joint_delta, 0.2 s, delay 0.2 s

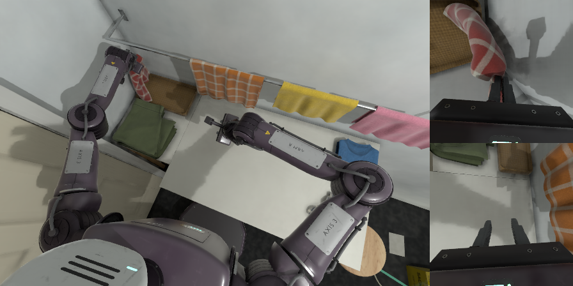R joints 92 36 -100 108 -51 -15 71, 522 -7 234, 36 39 -85, 93 -13 34, 39. L joints 87 26 -114 21 -46 -6 77, 772 511 230, 50 44 -75, 12 82 56, 4. Torso joints 822. Base. Camera 218 -125 988, 29 16 -94, 24 -97 -9

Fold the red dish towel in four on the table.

R499499500500501500500500 L498495500491501502499496 B500500500
